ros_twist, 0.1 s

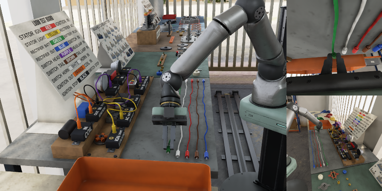R 692 8 29, 55 46 -70, -65 76 0, 10. Base. Camera 1241 560 527, -59 -71 -39, -75 65 -5

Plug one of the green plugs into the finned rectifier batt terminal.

twist: {linear: {x: -0.020, y: -0.030, z: 0.145}, angular: {x: -0.42, y: 0.43, z: 0.32}}
gripper: {position: 0.000}
cmd_vel: {linear: {x: 0.000, y: 0.000}, angular: {z: 0.00}}
